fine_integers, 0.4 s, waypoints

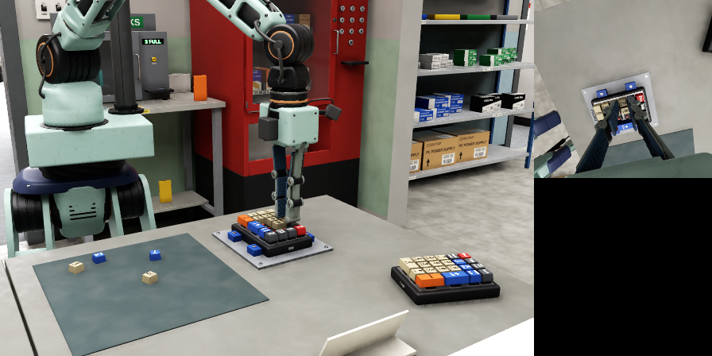R 522 306 62, 0 0 -100, 99 15 0, 21. Camera 1341 -91 385, -88 38 -28, 40 92 0
52200,30599,6160,20520,23752,51,2098

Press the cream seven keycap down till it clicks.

52162,30638,6334,20524,23750,51,679
